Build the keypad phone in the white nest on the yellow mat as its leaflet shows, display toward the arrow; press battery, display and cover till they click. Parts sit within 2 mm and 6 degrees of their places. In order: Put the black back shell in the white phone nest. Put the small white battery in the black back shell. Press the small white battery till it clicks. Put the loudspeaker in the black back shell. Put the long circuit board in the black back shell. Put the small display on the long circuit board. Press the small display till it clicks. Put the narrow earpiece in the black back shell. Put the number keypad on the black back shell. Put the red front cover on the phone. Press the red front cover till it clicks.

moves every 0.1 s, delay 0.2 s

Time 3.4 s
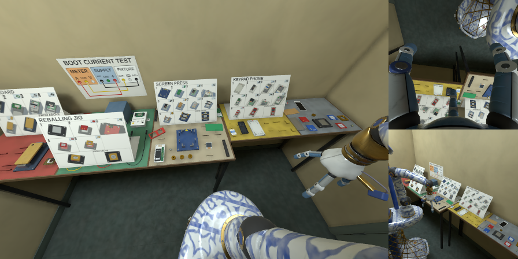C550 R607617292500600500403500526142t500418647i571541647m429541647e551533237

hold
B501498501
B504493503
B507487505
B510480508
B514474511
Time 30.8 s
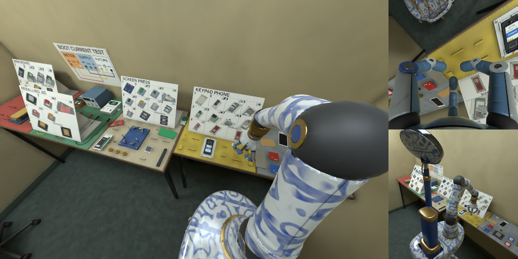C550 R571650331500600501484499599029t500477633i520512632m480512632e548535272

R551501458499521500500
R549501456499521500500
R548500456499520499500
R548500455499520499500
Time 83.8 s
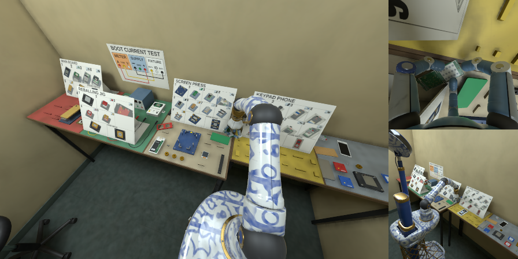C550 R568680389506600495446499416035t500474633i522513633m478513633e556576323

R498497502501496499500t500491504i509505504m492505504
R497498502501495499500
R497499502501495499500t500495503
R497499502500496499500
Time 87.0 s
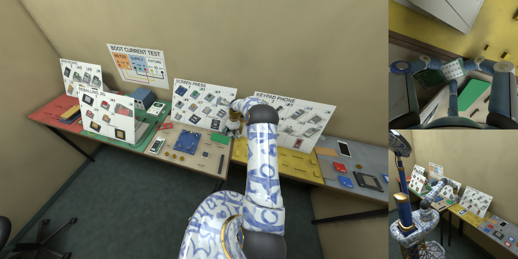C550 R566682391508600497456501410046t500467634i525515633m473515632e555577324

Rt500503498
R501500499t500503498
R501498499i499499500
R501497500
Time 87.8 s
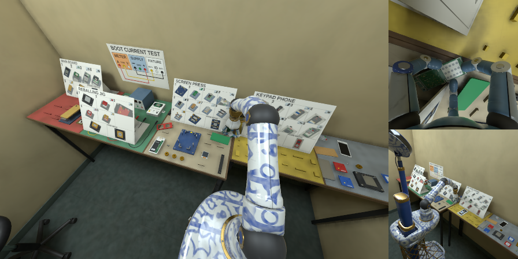C550 R566681391509600497456501410041t500468634i521512631m475515632e555577323

R504498494500507500500
R506500492500509500500
R507500491500510500500
R507499492500510500500t500502498m505497499
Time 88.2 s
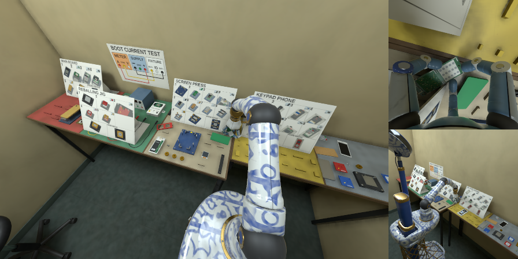C550 R567681389508600497448501414041t500469634i521512631m474515632e555575323

R505500493500509500500t500503498i498499499m505497499
R503500494500507499500t500503499i498499500
R502500495499505500500t500503501i502501502m499501502
hold
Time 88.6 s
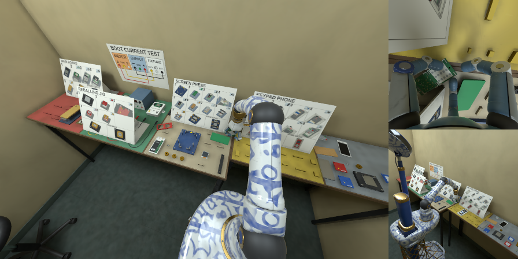C550 R569681385508600496437502422034t500472631i520512631m479512631e556573321

R500500500500500500500
hold
hold
R501499501500498501500t500501500i499499500m501499500
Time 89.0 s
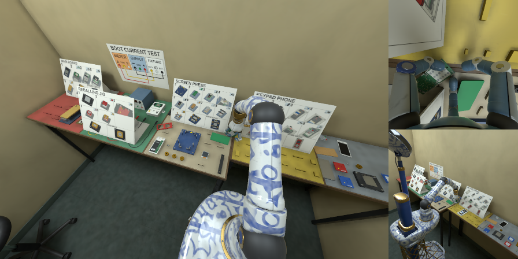C550 R570681384507600495435501424035t500474633i522513633m478513633e556573321

R502498503500495503500t500505500i495497500m504497500
R503498504500494504500
R503500504500494504500t500504500i495497500m505497500
R502501504500494504500t500503500i496498500m505498500
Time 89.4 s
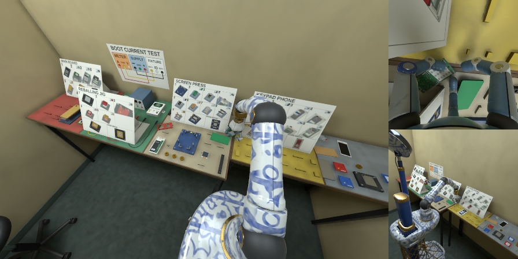C550 R570680385505600496439500421031t500477633i520512633m480512633e557573321

R502502503500494503500t500503500
Rt500503500m502499500
R500500501t500502498i495497497m505497497
Rt500501500i499500500m500499500
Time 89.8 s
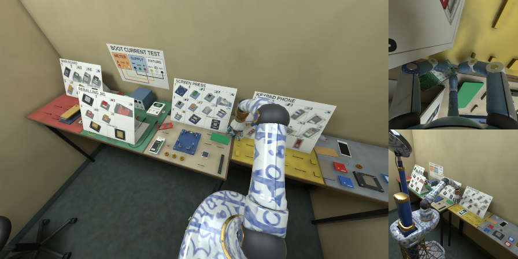C550 R571681387501600495445497416021t500481633i516509633m485509633e561575322

hold
Ri502501501m498501501
hold
hold
R500502500499500501500
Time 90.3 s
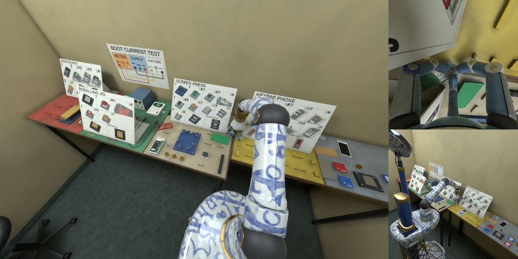C550 R571681387501600496445497416019t500482633i515509633m485508633e561575322

R500503500499500502500
R500504500
hold
R501501500
hold
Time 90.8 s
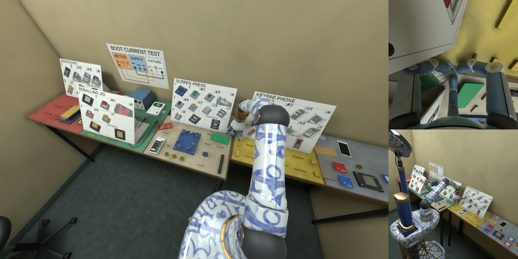C550 R571682387499600495446495416019t500482633i515509633m485509633e562577322

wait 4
R500501500
hold
hold
hold
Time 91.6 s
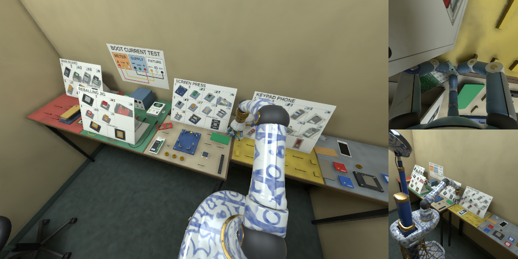C550 R571683387499600495446495416019t500483632i515509633m485509632e562577322

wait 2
R501501496t500499501
R502501493500501500500
R502501491500502500500
R502501490499503500500
R502501490499503500500m499501501
R502501490t500500501
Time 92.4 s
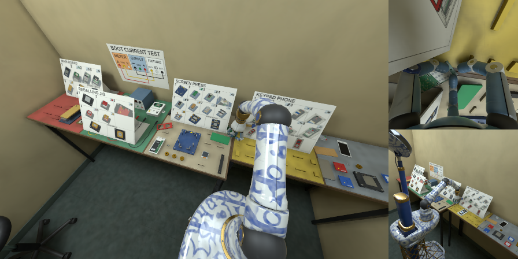C550 R571683385499600495444496417019t500483632i515509633m485508632e562575321

R502501490499502500500
R502501492t500500501
R501500496500501500500
hold
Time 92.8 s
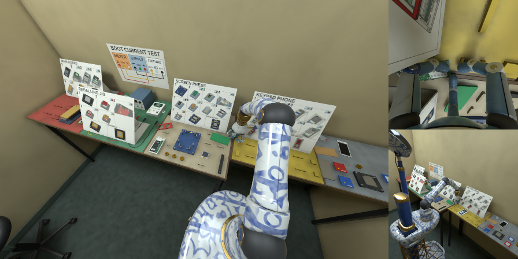C550 R572683381499600495441495419019t500483633i515509632m485509633e563572320

hold
hold
hold
R500500498498500501500
R500500497496500503500
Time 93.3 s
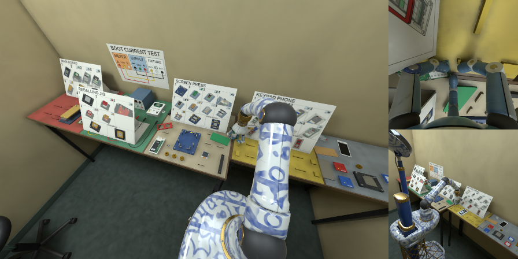C550 R572683380499600495441495420019t500482633i515509632m484509633e563572319

R500500497495500504500
R501500495494500505500
R500500494494500504500
R499500493495501504500t500500499
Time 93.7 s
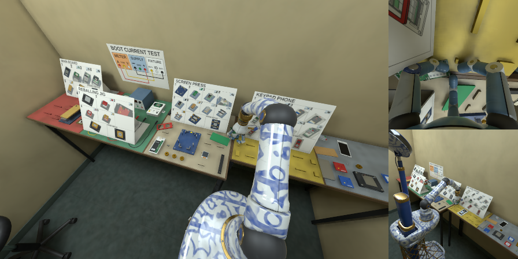C550 R572682379495599489441488420019t500482633i515509632m484509633e564573320

R499500491m501500500
R499500491
R499500494
Rt500499501
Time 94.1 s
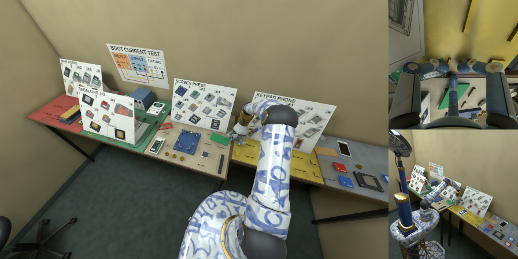C550 R572682375491598484442482421019t500483632i515509632m485509633e566575320

R500500500
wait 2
R499496506501499500500t500500501
R497493512502498499500
R495494520504497498500
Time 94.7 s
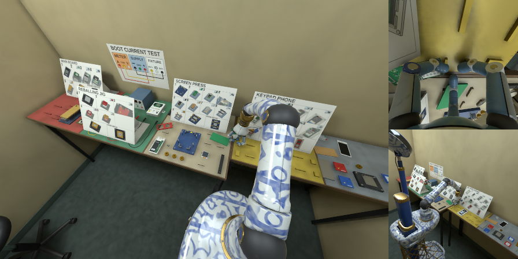C550 R571682375491598484441481421019t500482632i515509632m485509633e566574319

R494497525505496498500t500500499
R493500526505496498500
R494502523505497498500
R496503517504498499500
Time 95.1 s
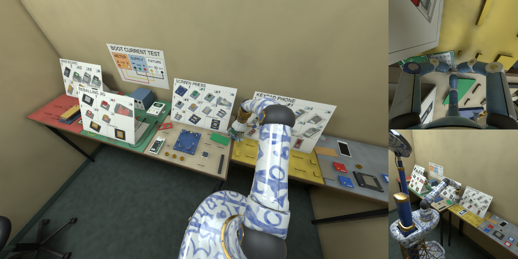C550 R570680383494599488445487418019t500482633i515509632m485509633e564576321

R497505509
R499505504
R500504501
hold
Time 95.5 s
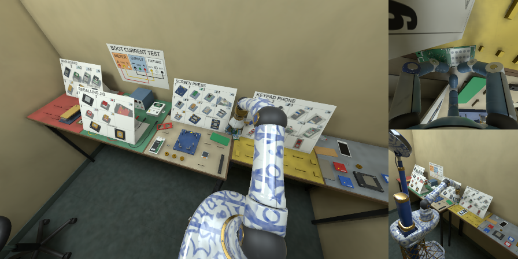C550 R568681390495600492447491416019t500482632i515509632m485509633e562580324

R500502499
R500501500
hold
Rt500500501
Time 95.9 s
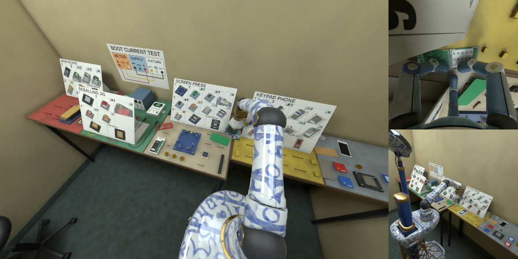C550 R568683390495600493447492416019t500482632i515509632m485509633e563581324

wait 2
R498501498
R496501495
R493501494t500500501
R491501494
R491501494500500500500
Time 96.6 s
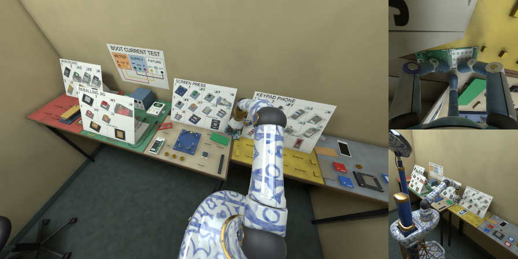C550 R567683390496600493447492416019t500482632i515509632m485509633e562580324

R491501493t500500501
R491502494
R492502495
Rt500501501
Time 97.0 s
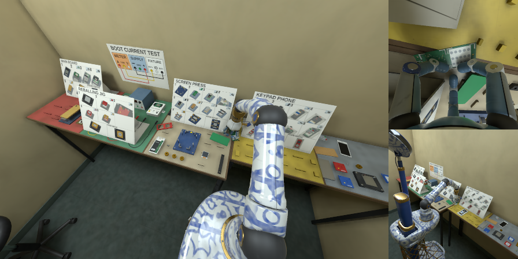C550 R564682387496600494447493415019t500482633i515509632m485509633e561577323

R497502498
hold
hold
Rt500502500
hold
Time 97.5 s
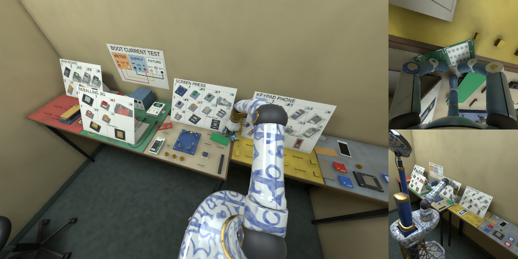C550 R562682386496600494447493415020t500481633i515509632m485509633e560576322

Rt500503500
hold
R498501499
R498498499t500503499
R498494499
hold
R500497500t500500499
R500499500t500499500
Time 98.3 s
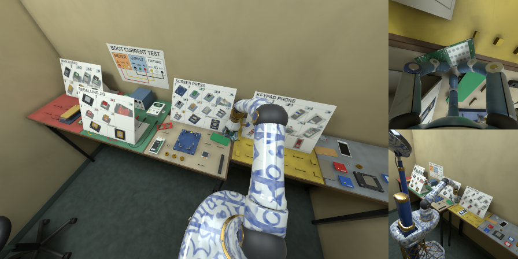C550 R562681386496600493447492415018t500484633i515509632m485509633e560575322

Rt500498500
Rt500496500i502501500m498501499
R501499500500501499500t500491500i507504500m493504499
R503497500500503499500t500487501i511507500m488506500e495498500
R505496499500505498500t500485504i513508504m486507504
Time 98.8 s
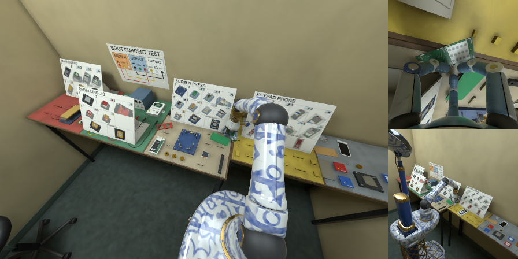C550 R562681386496600493447492415019t500482632i515509633m485509633e560575322

R508497499500506498500t500490503i510506503
R509498499500508497500
R510499498500509497500
R508499498499508497500
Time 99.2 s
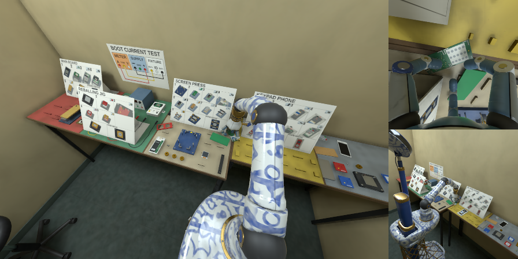C550 R564679386498600494440494420051t500466636i529517635m471516636e558574321

R508500499499507497500
R506500499500506498500
R504500499500504499500
hold
